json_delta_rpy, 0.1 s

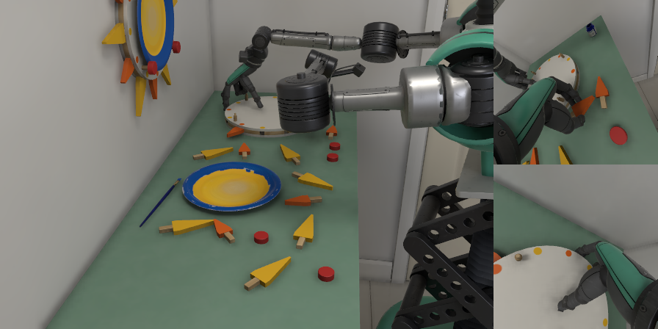R 737 -183 33, -20 -2 -98, 98 3 -20, 96, tips 16 -12 123, 24 106 124, 7 106 126, -10 40 66, -21 39 60. L 474 -109 49, -1 2 -100, -56 83 2, 25, tips 15 -28 124, 23 -67 126, 6 -67 125, -10 -42 56, -22 -42 51. Base. Camera 18 1131 603, 42 -78 -46, -89 -46 -3

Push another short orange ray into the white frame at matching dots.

{"left": {"position": {"x": -2.3, "y": -21.2, "z": 0.1}, "rotation": {"roll": -0.1, "pitch": 0.0, "yaw": -4.3}, "grip": 0.10}}
